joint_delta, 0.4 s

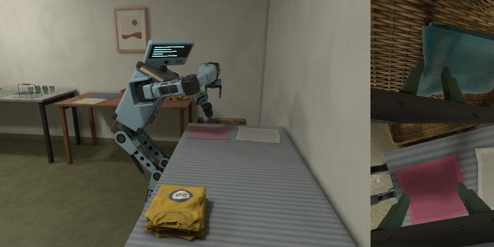R joints 130 23 -79 95 104 -91 -17, 495 -28 1034, 0 24 -97, 100 1 0, 85. L joints 109 65 -121 102 -124 40 -33, 480 400 654, 29 0 -96, 96 0 29, 35. Torso joints 366. Base. Camera 603 -1878 1388, -16 94 -29, 99 16 -1

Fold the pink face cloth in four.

L521489492485641560400500
